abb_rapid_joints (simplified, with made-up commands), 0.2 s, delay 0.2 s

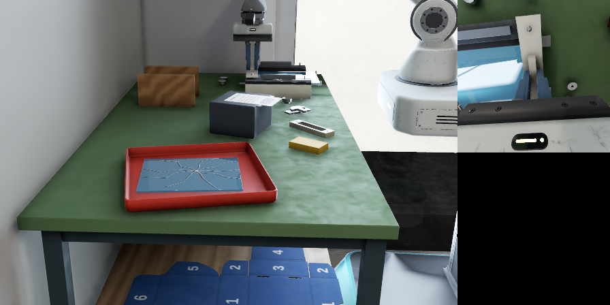R joints 15 29 112 0 39 72, 531 -123 76, 0 1 -100, 100 5 0, 10. Torso joints 484. Base. Camera 435 1506 402, 9 -93 -34, -99 -10 0
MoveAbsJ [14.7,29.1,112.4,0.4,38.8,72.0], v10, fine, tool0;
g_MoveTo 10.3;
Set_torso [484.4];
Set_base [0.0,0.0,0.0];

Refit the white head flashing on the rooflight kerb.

MoveAbsJ [14.7,30.3,112.5,0.3,37.4,72.0], v30, fine, tool0;
g_MoveTo 7.2;
Set_base [0.1,0.0,0.0];
